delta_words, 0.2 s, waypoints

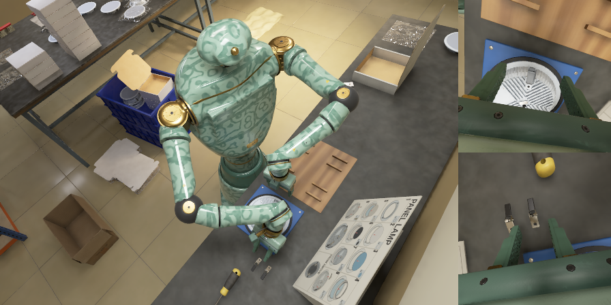R -55 1034 223, -36 84 -41, -76 0 65, 40. L 39 987 457, 1 100 -1, 81 -1 -58, 80. Base. Camera 1087, -14 83 54, 99 17 0

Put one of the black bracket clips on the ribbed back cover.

R left 1 down 15 near 4 ccw 1 close 5 L right 0 B500500500
